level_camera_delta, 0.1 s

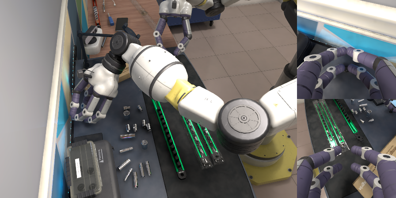R 90 660 873, -11 75 -65, -99 0 17, 26, tips 29 -26 235, 29 26 235, -29 26 235, -29 -26 234. L -290 734 564, -59 73 -35, -51 0 86, 0, tips 29 11 234, 29 -10 234, -29 -17 235, -29 17 234. Camera 784, -2 75 66, 100 2 0

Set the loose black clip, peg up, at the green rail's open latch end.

R500500500500500500501t500500500i500500500m500500500r500500500 L500500500t500500499i500501499m500504498r500496498
